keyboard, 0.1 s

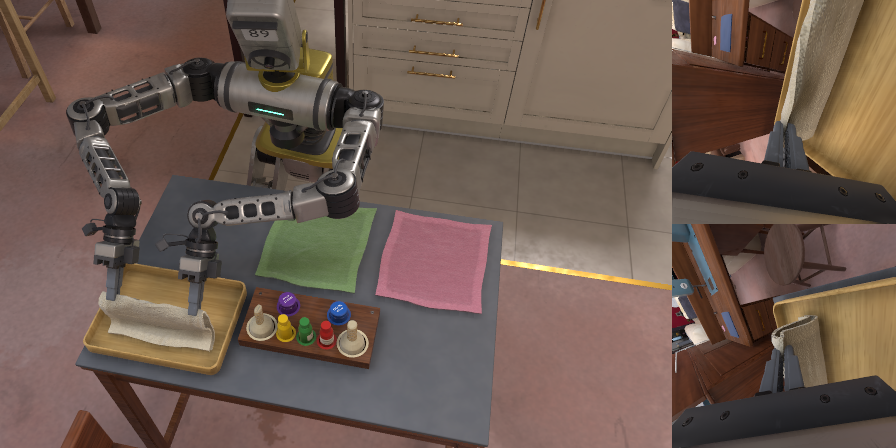R -530 1188 782, -15 71 -69, 16 71 69, 4. L -342 1189 740, -15 70 -69, 15 71 69, 4. Base. Camera 1300, -2 77 63, 100 3 0

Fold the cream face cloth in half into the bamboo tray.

R> d2 f5 w6 L> d2 f5 w7 x1
